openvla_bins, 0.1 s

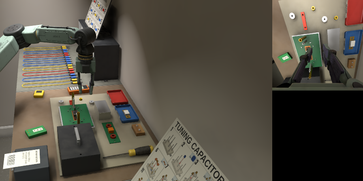R -229 -6 1302, -8 89 46, 98 -2 20, 33. Base. Camera 750, 7 -89 -45

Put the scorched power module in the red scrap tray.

121 136 116 129 122 125 70 128 128 128
